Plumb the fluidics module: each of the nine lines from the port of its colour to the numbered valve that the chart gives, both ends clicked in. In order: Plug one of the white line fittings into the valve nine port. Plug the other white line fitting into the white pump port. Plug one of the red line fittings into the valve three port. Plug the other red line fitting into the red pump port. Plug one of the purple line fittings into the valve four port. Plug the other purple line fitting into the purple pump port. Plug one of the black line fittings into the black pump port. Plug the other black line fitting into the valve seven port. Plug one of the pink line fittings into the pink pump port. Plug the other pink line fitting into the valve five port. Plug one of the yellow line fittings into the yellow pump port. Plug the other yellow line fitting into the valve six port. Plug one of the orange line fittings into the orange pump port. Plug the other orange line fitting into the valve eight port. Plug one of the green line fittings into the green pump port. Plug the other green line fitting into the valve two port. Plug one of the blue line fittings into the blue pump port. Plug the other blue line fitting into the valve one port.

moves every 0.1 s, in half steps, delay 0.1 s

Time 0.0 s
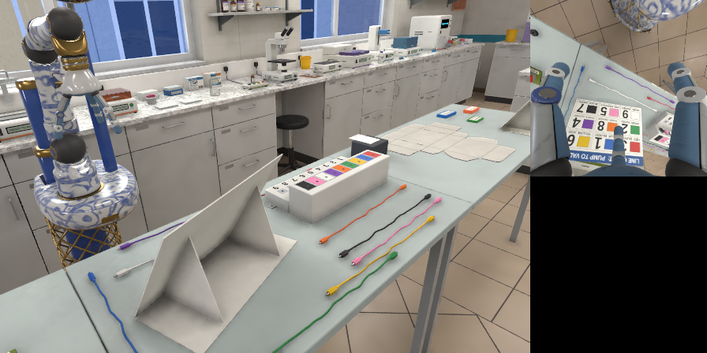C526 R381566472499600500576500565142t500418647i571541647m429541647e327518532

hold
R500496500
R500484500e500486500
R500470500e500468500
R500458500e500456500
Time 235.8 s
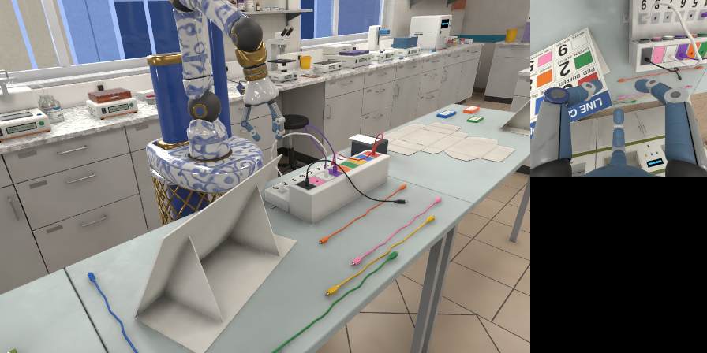C526 R499575473517598504598483512054t500465646i530518647m470517646e443486533

hold
hold
hold
R511500504502510500500
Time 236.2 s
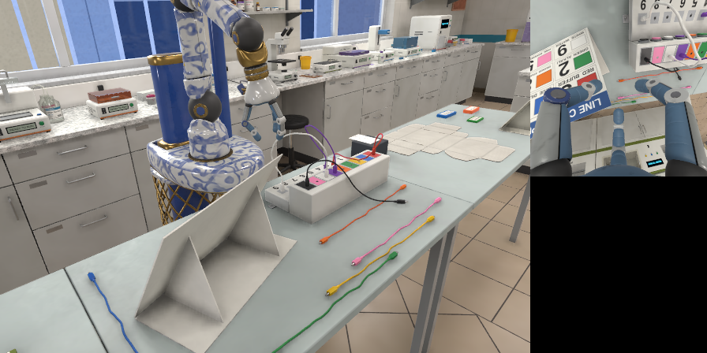C526 R499575473517598504598483512054t500465646i530518647m470517646e443486533

R527502508504522503500
R550504516507540504500
R569506522509556506500
R588508528511572506500
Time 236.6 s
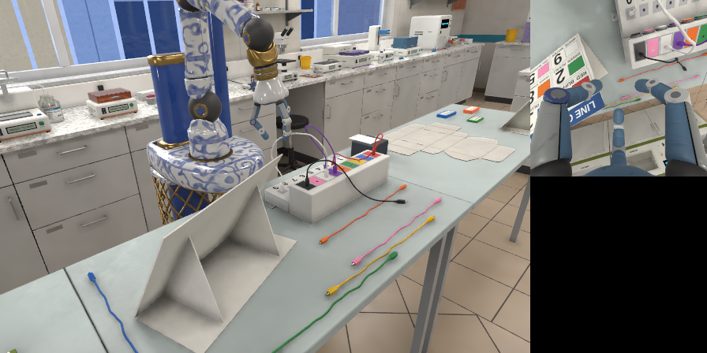C526 R506576475516599504598485490054t500465646i530518647m470517646e447486533

R599510533511582506500
R605512534511586506500
R605512534511588506500
R603514533511588506500e589522514
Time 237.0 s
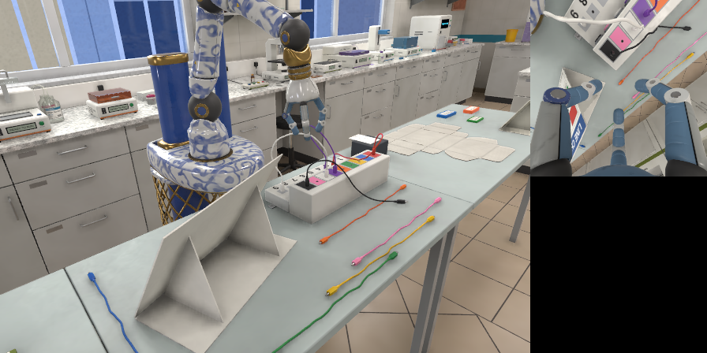C526 R527578482512599503577493436054t500465646i530518647m470517646e462488533

R605518534509588506500e594530521
R605522534507588506500e593536523
R603524533507588506500e591544525
R599528533507588504500e590550527
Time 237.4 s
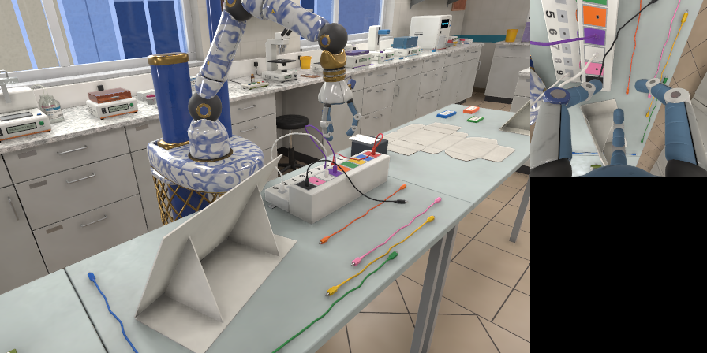C526 R549582489508600502523501403054t500465646i530518647m470517646e482494536

R599534533505590503500
R598540530505588505500
R596546530505588505500
R590552527503588505500
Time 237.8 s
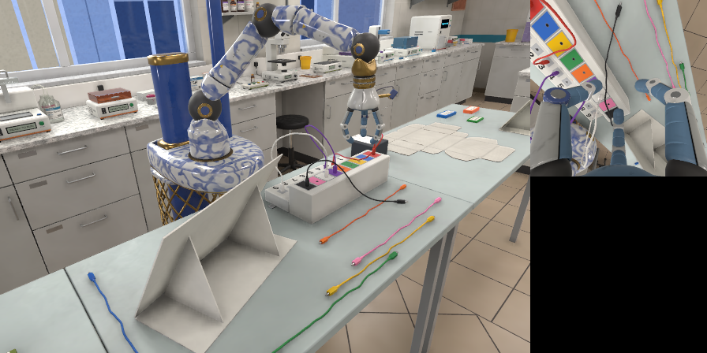C526 R570590495504600502460504408054t500465646i530518647m470517646e501507541

R587560526501590504500
R581568525501590504500
R573576523501588504500
R563586519501586504500
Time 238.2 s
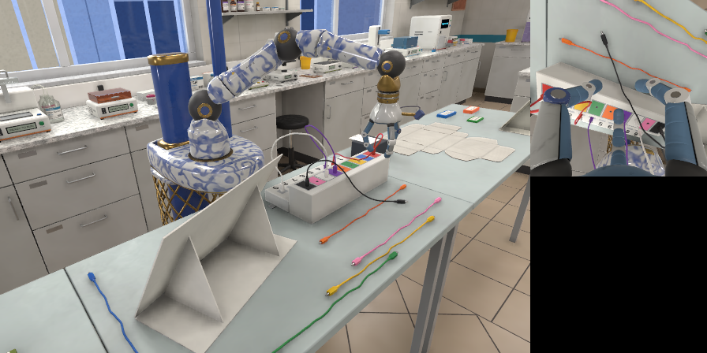C526 R587603501500600501413501452054t500465646i530518647m470517646e517525542

R554594515500582502500
R543604511498570502500
R533610509498556502500
R522606504500538500500
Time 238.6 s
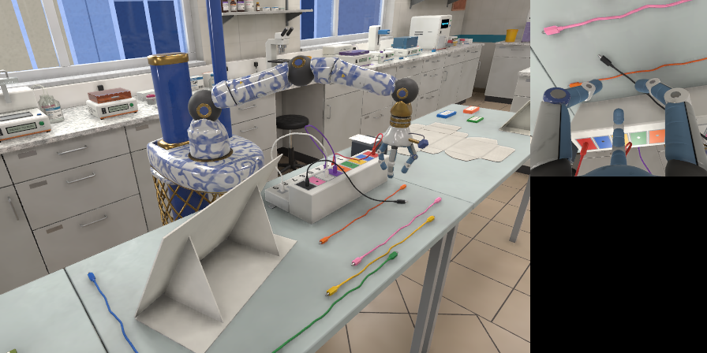C526 R598624504497600500400497504054t500465646i530518647m470517646e526545540

R514592503500520498500
R506566501500508498500
R502542498e504530501
R500520498
